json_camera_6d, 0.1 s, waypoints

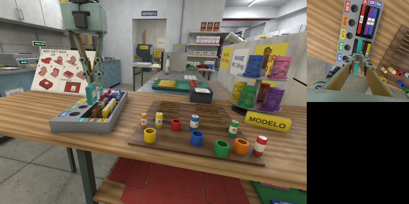R -228 -87 529, -2 94 35, 100 -2 9, 15. Camera 275, 4 -94 -34
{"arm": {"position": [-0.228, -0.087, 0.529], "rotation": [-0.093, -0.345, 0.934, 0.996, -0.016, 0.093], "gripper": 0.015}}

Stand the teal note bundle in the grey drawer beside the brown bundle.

{"arm": {"position": [-0.243, -0.061, 0.534], "rotation": [-0.022, -0.343, 0.939, 0.999, 0.021, 0.031], "gripper": 0.000}}
